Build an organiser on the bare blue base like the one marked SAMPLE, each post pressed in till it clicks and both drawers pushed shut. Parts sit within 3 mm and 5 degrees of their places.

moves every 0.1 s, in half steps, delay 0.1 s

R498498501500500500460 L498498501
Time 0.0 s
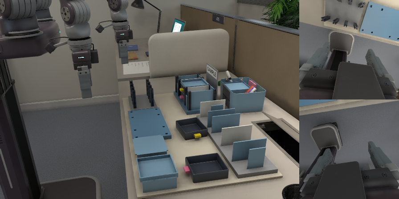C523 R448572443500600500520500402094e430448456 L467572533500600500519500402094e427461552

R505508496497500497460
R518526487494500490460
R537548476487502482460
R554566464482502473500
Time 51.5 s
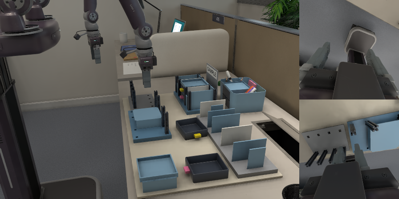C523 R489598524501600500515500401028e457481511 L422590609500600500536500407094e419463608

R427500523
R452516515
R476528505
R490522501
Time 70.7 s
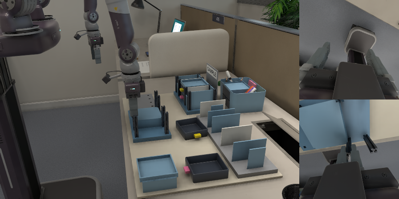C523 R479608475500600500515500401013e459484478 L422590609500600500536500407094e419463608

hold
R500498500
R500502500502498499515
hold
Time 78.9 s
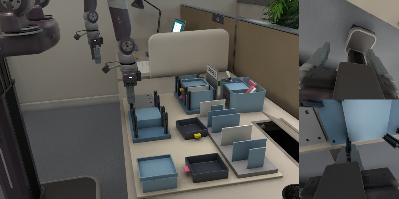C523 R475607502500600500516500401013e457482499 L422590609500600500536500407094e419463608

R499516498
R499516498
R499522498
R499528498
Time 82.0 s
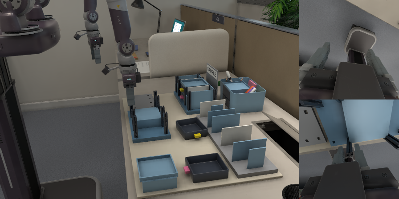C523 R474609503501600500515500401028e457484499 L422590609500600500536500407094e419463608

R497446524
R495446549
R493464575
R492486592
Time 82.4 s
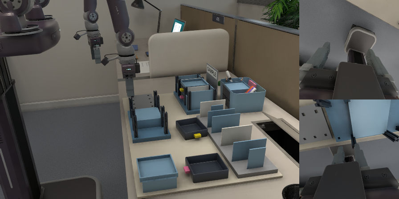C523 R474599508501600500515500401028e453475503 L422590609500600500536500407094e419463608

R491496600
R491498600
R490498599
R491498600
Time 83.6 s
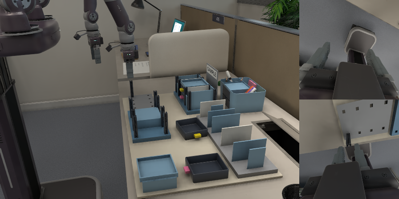C523 R470600562500600499515499401028e442485536 L422590610500600500536500407094e419463608

hold
hold
hold
hold
R500500497
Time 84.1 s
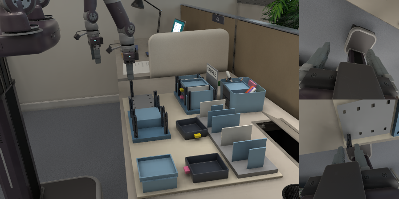C523 R470601563501600500515500401028e442486536 L422590609500600500536500407094e419463608

hold
hold
R499498496
hold
hold
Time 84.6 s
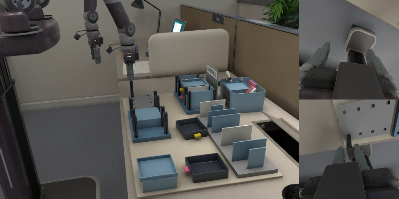C523 R470601562501600500515500401028e442486536 L422590609500600500536500407094e419463608

R499514498
R499532498
R499540498
R499534498
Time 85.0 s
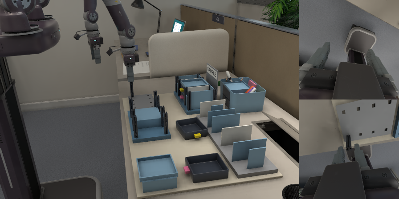C523 R470605562500600500515500401028e442489537 L422590609500600500536500407094e419463608

R499520498
hold
hold
R497498497502500499472
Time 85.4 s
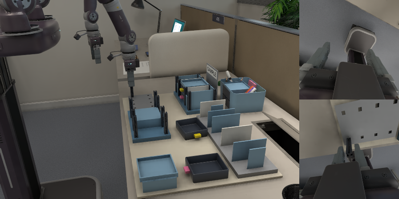C523 R471610562500600500515500401028e443494537 L422590609500600500536500407094e419463608

hold
hold
hold
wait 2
R500480497
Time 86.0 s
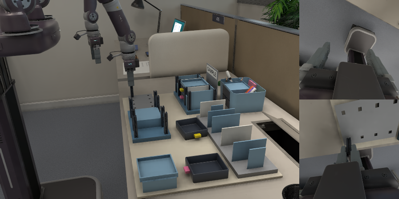C523 R470610562501600500515500401013e443493537 L422590609500600500536500407094e419463608

R499462493
R499460474
R499470450
R501480425
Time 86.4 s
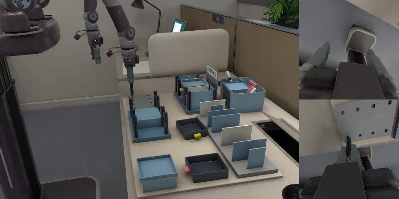C523 R471604560501600501515501401013e443487535 L422590610500600500536500407094e419463608

R504486410
R502490401
R502492398
R502492398
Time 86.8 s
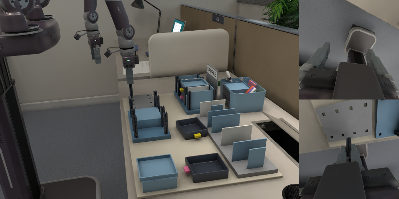C523 R471601543501600501515501401013e446480526 L422590609500600500536500407094e419463608

R503492402
R501496412
R500504426
R501520452
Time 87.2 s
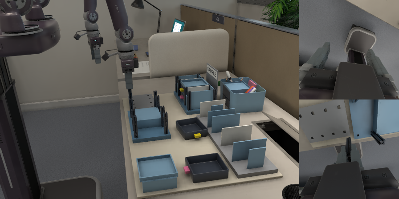C523 R472600522501600501515501401013e450477513 L422590609500600500536500407094e419463609

R500530479
R499522493
hold
hold
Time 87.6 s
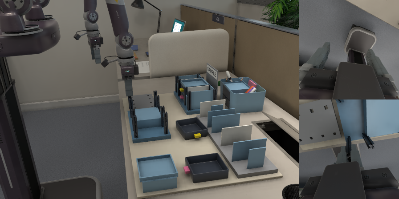C523 R472605516501600500515500401013e453481509 L422590609500600500536500407094e419463608

hold
hold
hold
R500502500
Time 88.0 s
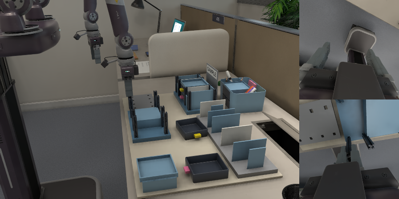C523 R472605516501600500515500401013e453481509 L422590609500600500536500407094e419463608

R499504498
R497506500
R497506500
R499506498
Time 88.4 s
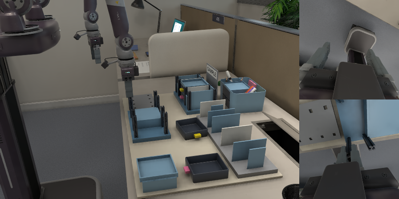C523 R472606516501600500515500401013e453482509 L422590609500600500536500407094e419463608

R499504498
hold
hold
hold
R499506498
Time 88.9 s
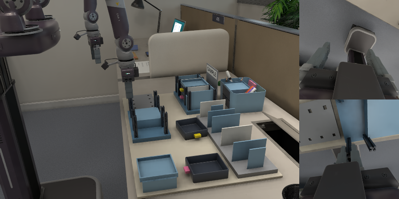C523 R472607516501600500515500401013e454483509 L422590609500600500536500407094e419463608

R499514498
R499516498
R499516498
R499520498
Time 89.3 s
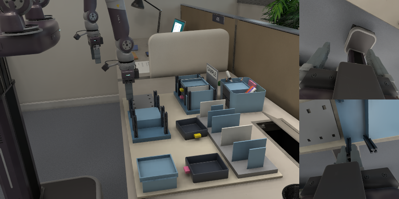C523 R472609516501600500515500401013e454484510 L421590609500600500536500407094e419463608

R500526497
hold
hold
R497526497
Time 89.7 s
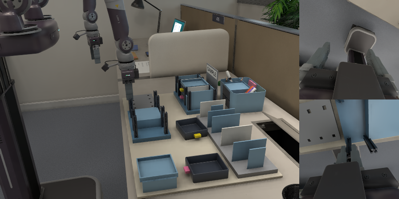C523 R472609516501600500515500401013e454485510 L421590609500600500536500407094e420463608

hold
hold
R497518497
R497510497
R499500498
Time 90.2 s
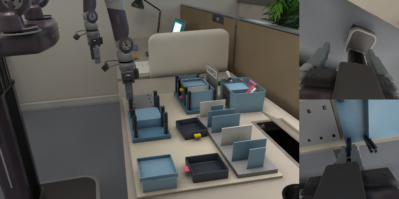C523 R472609516502600500515500401013e454485510 L421590609500600500536500407094e420463608

R499494498
R499492498
hold
hold
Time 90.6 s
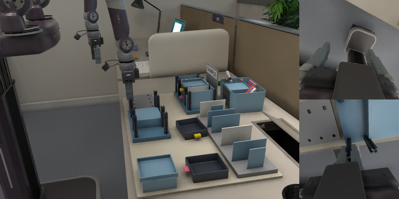C523 R472609516501600501515500401013e454484509 L422590609500600500536500407094e419463608

hold
R499498498
R499502498499500498515
hold
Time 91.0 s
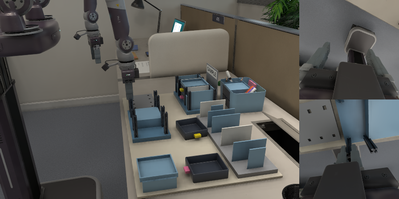C523 R472609516501600501515500401013e454484509 L422590609500600500536500407094e419463608

R499500498500500500500
hold
hold
hold
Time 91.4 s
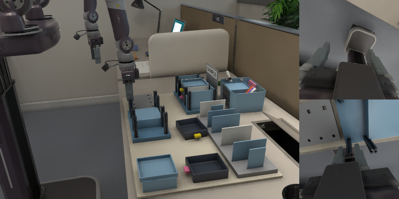C523 R472609516501600500515500401028e454484510 L422590609500600500536500407094e419463608

R497486500
R497472500
R499458498
R499450498
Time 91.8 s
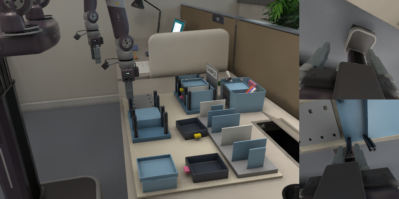C523 R472606516501600500515500401028e453482509 L422590609500600500536500407094e419463608

R499454498
R497466497
R499482498
hold
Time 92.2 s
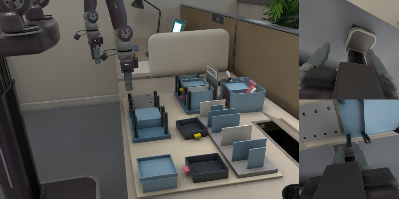C523 R472597516501600500515500401028e451474508 L422590609500600500536500407094e419463608

hold
R499498498
hold
B504495499
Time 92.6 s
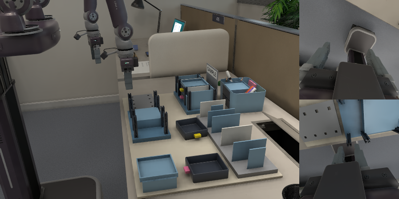C523 R472596516501600500515500401028e450473508 L422590609500600500536500407094e419463608

B510486498
B518476498
B524467497
B530459495
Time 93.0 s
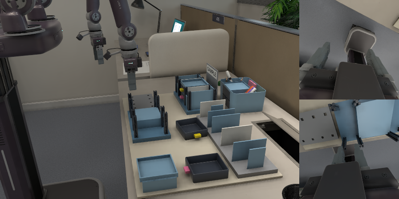C523 R478596510502600500515500401028e455473503 L428590604500600500535499406094e425463603

B534453494
B537450494
B539448494
B539448494
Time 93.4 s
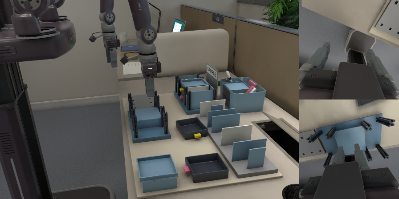C523 R497596490501600500513500401028e473473485 L449590585500600500534500406094e444463586

B537449494
B534454495
B530459495
B524467496
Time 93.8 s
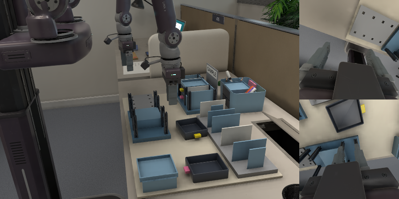C523 R516597470501600500512500401028e492473466 L469590565500600500532500405094e464463567

B518475497
B511485498
hold
hold
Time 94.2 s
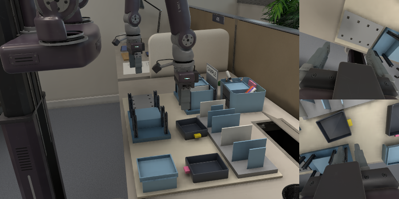C523 R524597461501600501511501401028e501473455 L478590556500600500531500405094e475463557

R509498513500500500494 L482500519500496500500 B500500500
R528502523500498500500 L468500533500490500500
R553506534 L455500549500482500500
R565506544500498500500 L444498561500478500500
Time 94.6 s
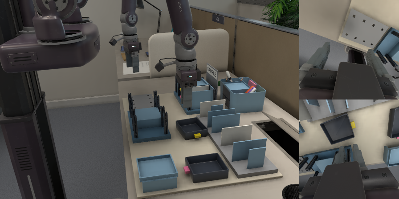C523 R528597465501600500512500401022e502474456 L473590562500600500536500407094e473463560

R570504553500498500500 L446498557500480500500
R570504556 L457500542500486500500
R574506555502496499500 L476500521
R573508551 L493498504501498502500
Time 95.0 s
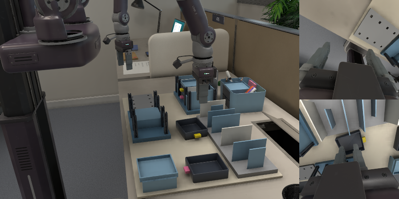C523 R543598476500600500513500401022e506482461 L463590573501600499547499412094e463463572

R567510547502496499500
R557512541
R536522527
R515530511
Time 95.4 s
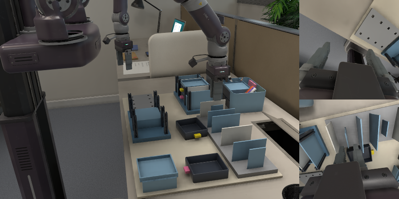C523 R557601486500600500515500401022e509495466 L463590573500600499548500412094e462463573

R501520502
R499506498
hold
hold
hold
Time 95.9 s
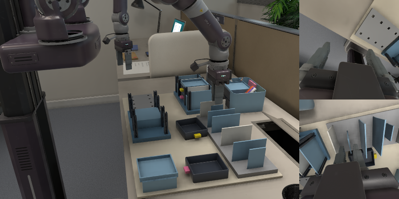C523 R558605487501600500515500401022e509501466 L463590573500600499548500412094e462463573

hold
L497496497
hold
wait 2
R497514497
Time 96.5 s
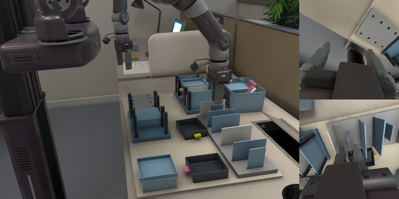C523 R558605487501600500515500401022e509501466 L463590573500600500548500412094e462463573

R499530496
R499538496
R499534496
R499520498
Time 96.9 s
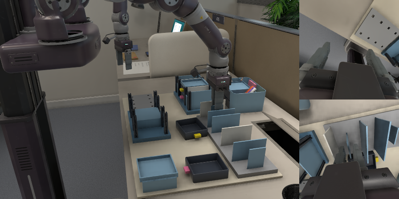C523 R558611486500600500515500401022e510507466 L463590573500600499548500412094e462463573

hold
R499498498
R497498497500498500478
hold
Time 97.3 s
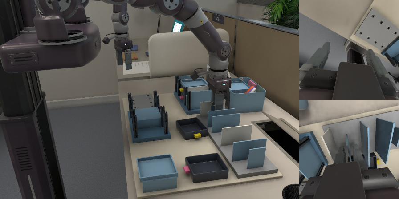C523 R558613486501600500515500401020e509509466 L463590573500600499548500412094e462463573

hold
hold
hold
hold
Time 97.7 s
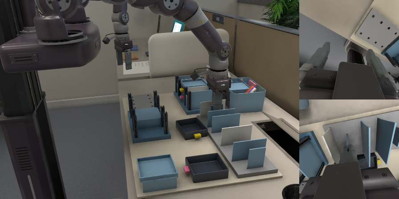C523 R558613487500600501516501401002e510509466 L463590573500600499548500412094e462463573

R499476496
R499450496
R493422498497496500500
R483408504500490500500
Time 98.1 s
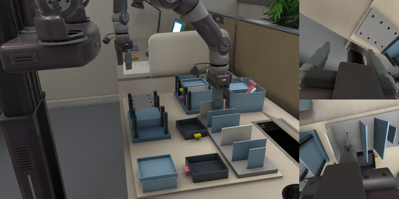C523 R558606487501600501516500401002e510504466 L463590573500600499548500412094e462463572

R471416512500478500500
R456434517498468501500
R450460519500464503500
R452476521500462503500
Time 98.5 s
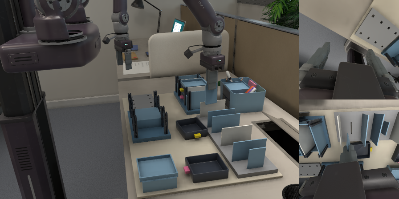C523 R551591490502600500534500406002e506486468 L463590573500600499548500412094e462463573

R450484519501462502500
R449486520500462500500
R448486519500464500500
R448486519500462500500
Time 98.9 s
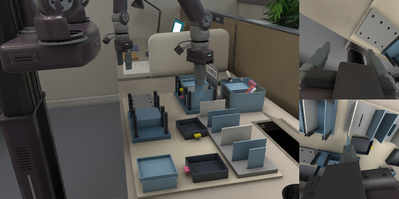C523 R541588495501600501559500419002e501479471 L463590573500600499548500412094e462463572

R450484519500462500500
R450486519498464501500
R450486519500462503500
R450486519501462502500
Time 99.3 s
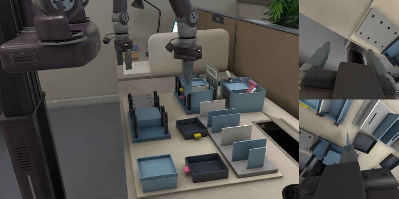C523 R530585499501600500579499438002e495473474 L463590573500600499548500412094e462463572

R453486519500464500500
R452486521500464500500
R449486520500462500500
R450486519500462500500
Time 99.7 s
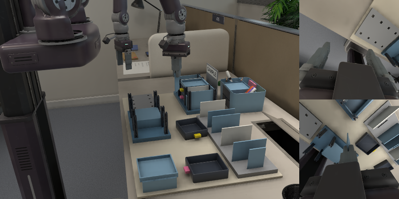C523 R520582504501600501593499463002e489468478 L463590573500600499548500412094e462463572

R450486519500462500500
R452486518501462502500
R452486518501462502500
R450488519500464500500
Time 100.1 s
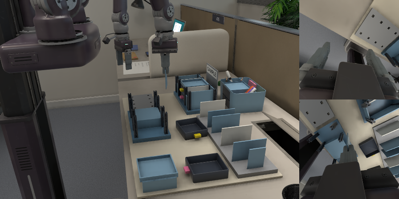C523 R510579509501600501600499491002e483464481 L463590573500600499548500412094e462463572

R452504518500466500500
R461520516500470500500
R475536508500480500500
R489540502
